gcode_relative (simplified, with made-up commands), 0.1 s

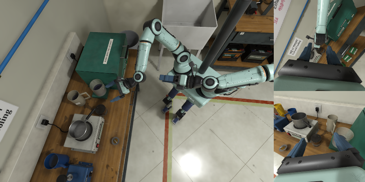R 551 -252 209, 83 -36 -42, -33 -93 15, 94. L 293 -55 351, 47 -84 -27, -49 1 -87, 50. Camera 619 170 993, -24 -37 -90, -77 64 -6

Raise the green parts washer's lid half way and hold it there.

T1 G91 G1 X9.9 Y5.5 Z-20.4 A1.9 B0.7 C-3.4 S94.0
T2 G91 G1 X3.0 Y-8.2 Z-1.3 A1.3 B-0.9 C-1.1 S49.9
